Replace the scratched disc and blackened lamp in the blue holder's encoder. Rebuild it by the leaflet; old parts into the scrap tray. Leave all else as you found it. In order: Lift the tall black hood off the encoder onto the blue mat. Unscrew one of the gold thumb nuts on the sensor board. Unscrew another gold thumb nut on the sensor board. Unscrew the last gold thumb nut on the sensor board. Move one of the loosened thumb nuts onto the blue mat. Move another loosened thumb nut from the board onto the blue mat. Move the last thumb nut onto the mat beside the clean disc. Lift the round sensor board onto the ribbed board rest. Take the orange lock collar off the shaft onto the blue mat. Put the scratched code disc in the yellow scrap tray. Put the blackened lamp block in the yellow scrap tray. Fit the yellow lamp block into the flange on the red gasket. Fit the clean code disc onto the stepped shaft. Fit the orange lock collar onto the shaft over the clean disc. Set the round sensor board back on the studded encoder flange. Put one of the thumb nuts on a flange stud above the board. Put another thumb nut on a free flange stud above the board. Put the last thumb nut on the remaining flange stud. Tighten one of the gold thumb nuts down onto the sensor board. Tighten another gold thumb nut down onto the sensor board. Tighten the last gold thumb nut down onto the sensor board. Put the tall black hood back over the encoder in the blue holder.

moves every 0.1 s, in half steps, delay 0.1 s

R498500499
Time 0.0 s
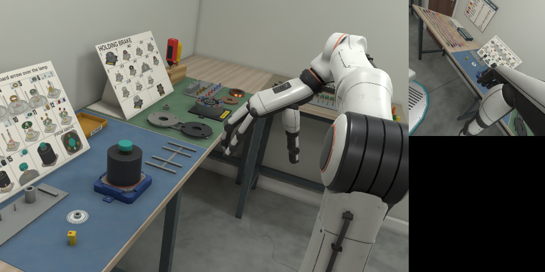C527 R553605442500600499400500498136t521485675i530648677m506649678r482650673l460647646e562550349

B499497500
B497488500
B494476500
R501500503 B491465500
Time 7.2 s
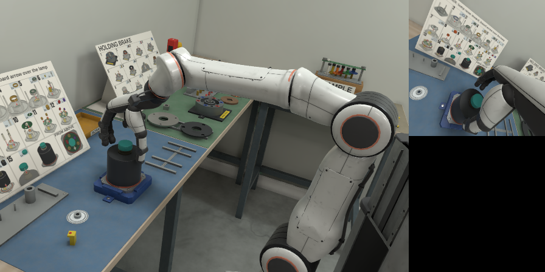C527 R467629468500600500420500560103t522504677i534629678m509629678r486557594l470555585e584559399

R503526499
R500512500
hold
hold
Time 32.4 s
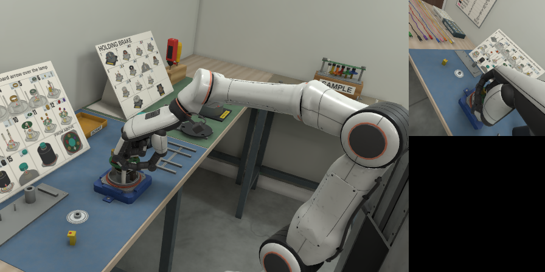C527 R477637455493600500401493493000t526563649i532578652m509564590r485560581l469559573e588560392

R392500485t501513493r500501499
R408500497t501512493i497488494m500500499r500501498l500500499
R453498516t500509495i495492496m500501496r500501497l499501497
R500498526t499504497i495496498r500501497
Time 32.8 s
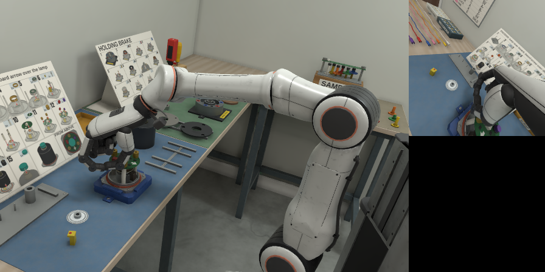C527 R456638453495600500400495492000t527563651i534576653m509564589r486561579l468560572e577558403

R541498521t499500500i496500500m500501496r500501497l500501498
R567500518t497494501i498502501m500501497r500501497l500501498
R581500522t495488503i498502502m501500500r500501500l501500500
R576502521m500498505r500499504l502498504
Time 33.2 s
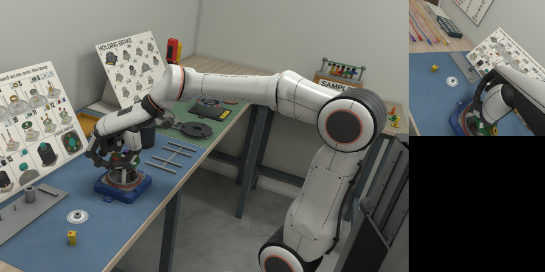C527 R465637456494600501400494493000t529562651i528581655m509566584r486562576l467561568e579558401

R570502520t496500500i500495498m500497509r500498507l502497507
R562502510t500513493i502483491r500498506
R543502499t504521489i504474486m500500503r500499502l501499502
R505500484t503515492i503481490m500501499r500501498l500501499
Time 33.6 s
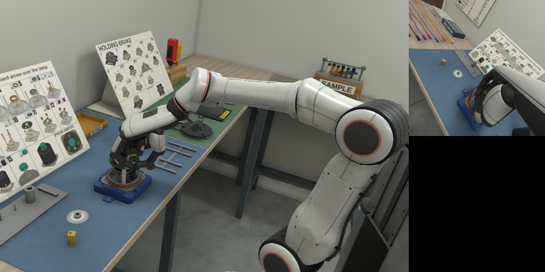C527 R478637457493600500401493492000t525563650i528578653m509563592r486560583l469558575e586560393

R451500481t502511494i503488494m500501496r500501496l500501497
R408500481t502507496i503493496m500501496l500501497
R392500485t501502498i502497498m500501496r500501497l500501497
R409500495t500497500i499502500m500501496r500501497l500501497
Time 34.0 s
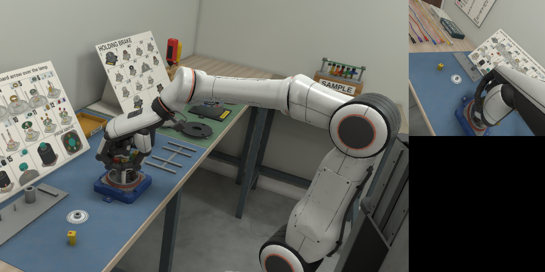C527 R465637453494600500400494492000t525562650i529577653m509564588r486561579l468559572e584559397

R456500515t499493503i498506503m500501496r499501497l500501497
R502498527t499493503i498506503m500500501r499500500l501500501
R540498523t498497502i499501501m500498507r500499505l502498505
R568500516t497504498i502490494m500498509r500498507l502498506
